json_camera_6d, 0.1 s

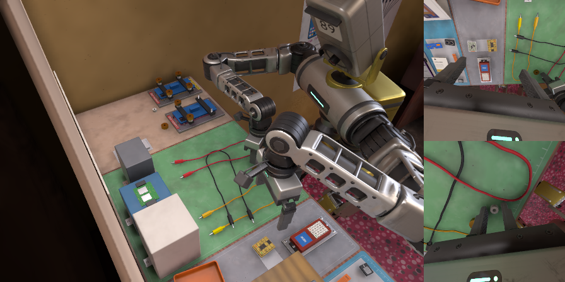R 147 53 1039, 0 70 71, 49 -62 61, 28. L 130 134 677, 1 70 71, -28 -68 67, 110. Base. Camera 794, -1 -70 -71
{"right": {"position": [0.147, 0.053, 1.039], "rotation": [-0.873, -0.348, 0.341, 0.487, -0.621, 0.614], "gripper": 0.028}, "left": {"position": [0.130, 0.134, 0.677], "rotation": [-0.961, 0.200, -0.189, -0.275, -0.685, 0.675], "gripper": 0.110}, "base": [0.000, 0.000, 0.000]}

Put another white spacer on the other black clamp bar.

{"right": {"position": [0.147, 0.054, 1.039], "rotation": [-0.873, -0.348, 0.342, 0.487, -0.621, 0.614], "gripper": 0.000}, "left": {"position": [0.131, 0.134, 0.677], "rotation": [-0.961, 0.200, -0.189, -0.275, -0.685, 0.675], "gripper": 0.110}, "base": [0.000, 0.000, 0.000]}
